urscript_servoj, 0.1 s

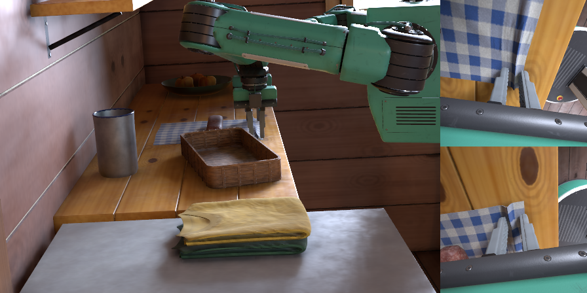R joints 90 60 -93 115 -92 87 -50, 519 -295 813, 0 0 -100, -96 -26 0, 19. L joints 102 5 -106 102 99 -73 19, 458 -94 813, 0 0 -100, -97 -26 1, 16. Torso joints 487. Base. Camera -13 1717 1261, 29 -92 -25, -96 -29 -6
servoj([1.5621, 1.0440, -1.6256, 2.0067, -1.6043, 1.5137, -0.8739]) # right
rq_move(211) # right
servoj([1.7820, 0.0823, -1.8458, 1.7772, 1.7339, -1.2773, 0.3354]) # left
rq_move(217) # left
set_torso([0.487])
set_base([0.000, 0.000, 0.0000])

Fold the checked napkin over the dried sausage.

servoj([1.5573, 1.0316, -1.6260, 1.9878, -1.6059, 1.5101, -0.8803]) # right
rq_move(230) # right
servoj([1.7757, 0.0873, -1.8494, 1.7655, 1.7321, -1.2781, 0.3190]) # left
rq_move(236) # left
set_base([0.000, 0.000, -0.0004])
